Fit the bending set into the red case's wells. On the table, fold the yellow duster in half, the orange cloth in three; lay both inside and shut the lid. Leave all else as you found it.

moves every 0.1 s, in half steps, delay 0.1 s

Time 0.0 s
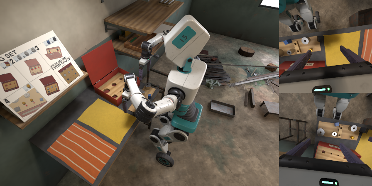C547 R514709499500600500453500412128e558653559 L487722427500600500453500412128e509642356

hold
B496500505
B485500519
B471499537
L504498494 B459498551
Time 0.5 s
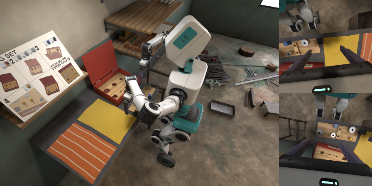C547 R515710495500600500456500410128e558653557 L491722421500600500456500410128e514642353

R502498496 B451497560
B449497562
B453498559
B462498549
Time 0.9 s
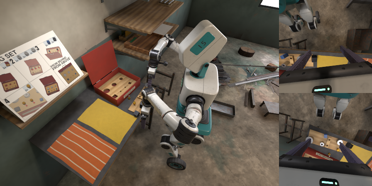C547 R529709471500600500473500404128e558653541 L519722394500600500473500404128e550642332

B474499534
B488500516
R497502503 L497502503 B498500507
L495502503 B500500511
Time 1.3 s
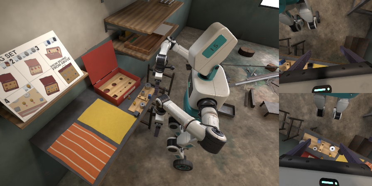C547 R537709461500600500482500402128e560653531 L533722383499600500482500402128e575642323

B496500522
L502498499 B493500534
R503498497 B491499544
L501500498 B489499553
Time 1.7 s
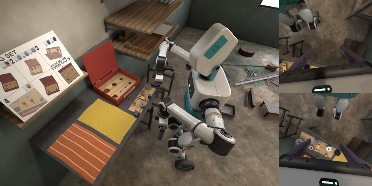C547 R537709454500600500490500401128e556653527 L539722376500600500490500401128e584642320

B487500560
B486500567
R501500498 B486499572
B485499575
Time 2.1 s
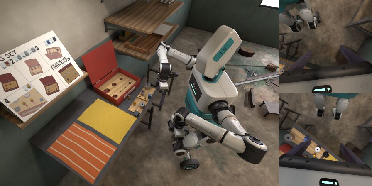C547 R542709433500600500512500401128e544653507 L562722358500600500512500401128e620642312

B485499577
B485499579
B485498578
B485499575
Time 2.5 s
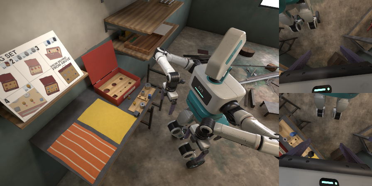C547 R552709415500600500532500405128e539653491 L586722346500600500532500405128e649642313

B486499572
B487499567
B488499560
B490500553
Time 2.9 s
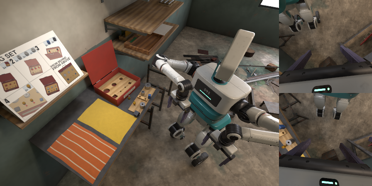C547 R565709399500600500552500414128e536653470 L613722339500600500552500414128e682642320

B491500544
B493500535
R498500501 B495500525
L498500501 B498500514
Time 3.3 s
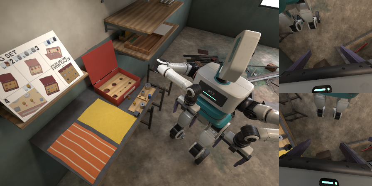C547 R575709391500600500563500422128e537653454 L631722338500600500563500422128e705642330

R498500501
B506500500
L498500501 B515500499
B524500500
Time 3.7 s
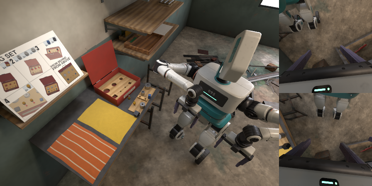C547 R574709390500600500563500423128e536653453 L631722337500600500563500422128e705642330

B532500500
B539500500
B546500500
B553500501
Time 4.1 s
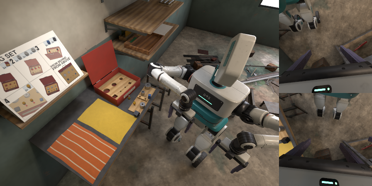C547 R562709380500600500563500422128e526653445 L619722327500600500563500422128e694642322

B558500501
B562500500
B565500500
B568500500
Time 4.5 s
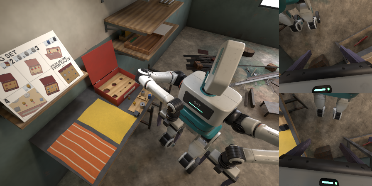C547 R539709361500600500563500423128e501653424 L596722308500600500563500423128e669642301

B569500500
B569500500
B568500500
B566500500
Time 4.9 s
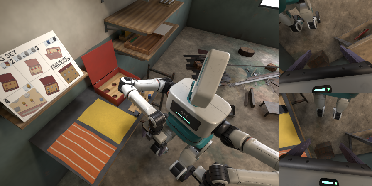C547 R515709342500600500563500423128e477653405 L572722289500600500563500423128e646642282

B563500500
B559500500
B553500500
B547500500
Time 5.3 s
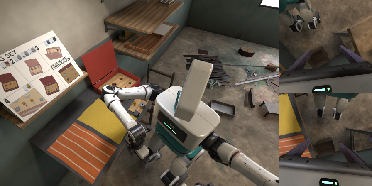C547 R495709325500600500563500423128e457653389 L551722272500600500563500423128e625642265

B541500500
B534500500
B526500500
B517500500
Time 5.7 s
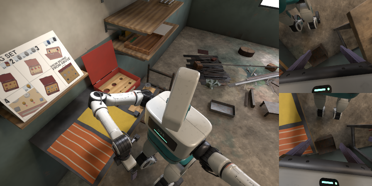C547 R484709316500600500563500423128e447653380 L540722263500600500563500423128e615642257

B508500500
B502500498
B500500491
B500500483
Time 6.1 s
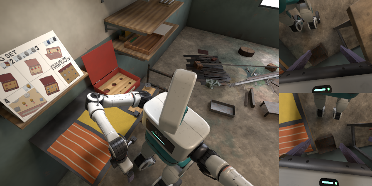C547 R481709315500600500562500422128e443653379 L537722261500600500562500422128e611642254

B501500474
R498500501 L498500501 B502500466
B503500458
B503500451
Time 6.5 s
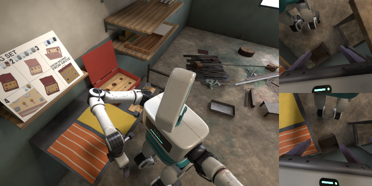C547 R476709321500600500556500417128e444653386 L528722263500600500556500417128e602642250

B503500445
R499500503 B503499439
L498500501 B503499433
B503500429
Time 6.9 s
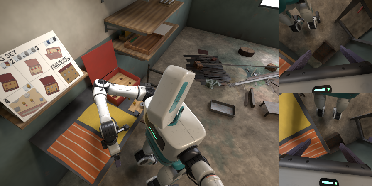C547 R468709335500600500540500409128e447653404 L508722269500600500540500408128e581642244

B503500425
B503500422
B503500420
B504500419
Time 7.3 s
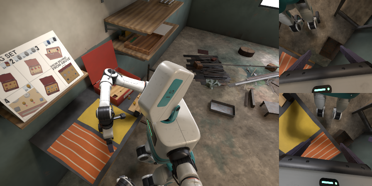C547 R460709359500600500515500401128e460653433 L482722285500600500515500401128e542641241

B504500419
L498500499 B504500420
B503499421
B503499424
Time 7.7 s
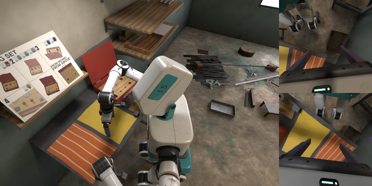C547 R459709379500600500493500400128e472653449 L464722302500600500493500400128e517641245

B503500427
B503500432
B503500437
B503500442
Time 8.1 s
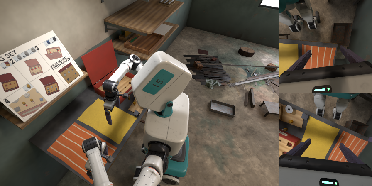C547 R462709399500600500472500404128e491653465 L450722323500600500472500404128e489641257

B502500448
B502500456
R500500498 L502500498 B502500464
B501500471
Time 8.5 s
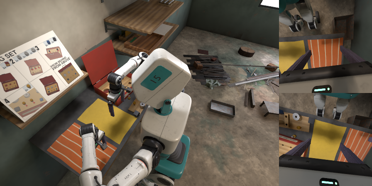C547 R467709412500600500458500409128e507653474 L444722339500600500458500409128e471641268

B501500479
B500500488
R498500498 L500500498
hold
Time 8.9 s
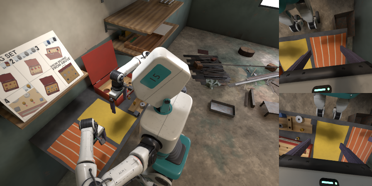C547 R469709417500600500453500412128e513653476 L442722344500600500453500412128e464642274

hold
hold
hold
R500494500 L500494500
R500480500e500482500 L500480500e500482500
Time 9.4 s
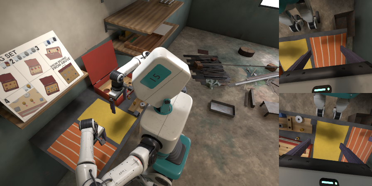C547 R469709416500600500453500412128e513653476 L442722344500600500453500412128e464642273

R500464500e500464500 L500464500e500464500
R500454500e500454500 L500454500e500456500
R500450500e500454498 L500450500e502456500
R500454500e500458498 L500454500e502458500
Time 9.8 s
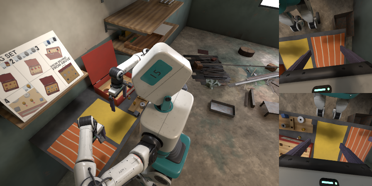C547 R469702417500600500453500412128e513646476 L442715344500600500453500412128e464635273

R500462498e500462500 L500462500e500460500
R500462498e500462500 L500464500e500460500
R500462500e500460500 L500462500e500460500
R500466500e500462502 L500466500e498462500
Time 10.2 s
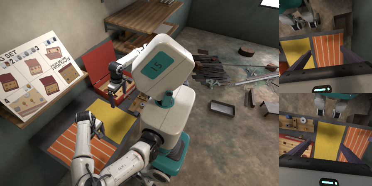C547 R469693416500600500453500412128e513637476 L442705344500600500453500412128e464626273

R500480500e500472504 L500480500e496470500
R500494500
L500500500
hold
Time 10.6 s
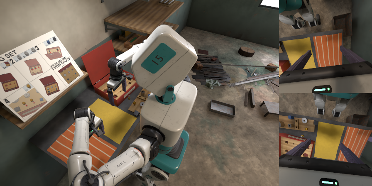C547 R469688416500600500453500412128e513631476 L442701344500600500453500412128e464620273

hold
L500498500
hold
L498498498500498500500
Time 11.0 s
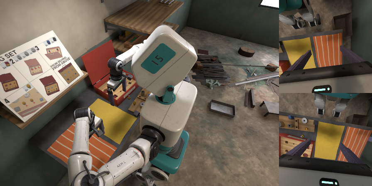C547 R469688416500600500453500412128e513632476 L442700344500600500453500412128e464620273

L496498494500494500500
L494498490502490500500
L492498488502486502500e512506484
L490496484504482502500e516504484
